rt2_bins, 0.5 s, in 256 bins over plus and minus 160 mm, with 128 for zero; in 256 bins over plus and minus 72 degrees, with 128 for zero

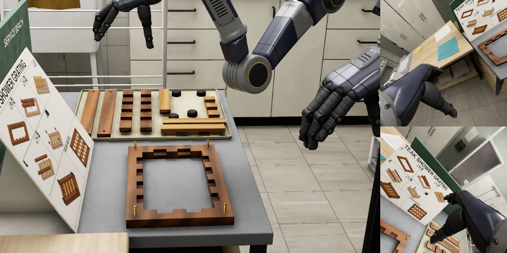R 592 -127 1194, 18 -16 -97, 98 -8 19, 96, tips 15 -12 123, 21 106 124, 4 106 125, -13 107 122, -28 104 102. L 329 425 1189, 0 0 -100, -100 0 0, 96, tips 15 12 123, 21 -106 124, 4 -106 125, -13 -107 122, -28 -104 102. Base. Camera 733 1140 1545, -21 -89 -41, -98 22 2

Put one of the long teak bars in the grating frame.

0 114 61 92 117 133 134 0 128 128 128 128 128 128 128 128 128 128 128 128 128 128 128 128 128 128 128 128 128 0 128 128 128 128 128 128 128 128 128 128 128 128 128 128 128 128 128 128
